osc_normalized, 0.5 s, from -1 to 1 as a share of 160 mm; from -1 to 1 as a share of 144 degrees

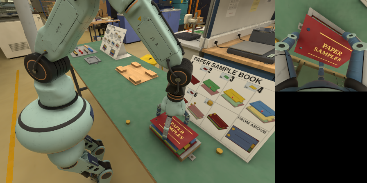R 363 -333 74, 1 4 -100, 11 -99 -4, 123, tips 0 -70 147, 60 35 147, -60 35 147. Base. Camera 66 -624 527, 37 73 -58, 88 -47 -2

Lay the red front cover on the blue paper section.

[0.003, -0.014, -0.026, -0.002, 0.000, 0.000, -0.53, 0.000, 0.000, 0.000, 0.000, 0.000, 0.000, 0.000, 0.000, 0.000, 0.000, 0.000, 0.000]
